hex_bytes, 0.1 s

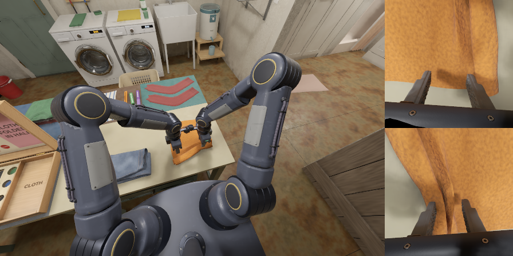R 55 703 384, -1 100 0, -28 0 96, 40. L -88 695 346, 0 100 0, 28 0 -96, 54. Base. Head -16 56. Camera 1556, 0 83 56, 100 0 0

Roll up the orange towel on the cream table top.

8027CC8047F87EF800A3F81282F7CB80080080076C800800800800800
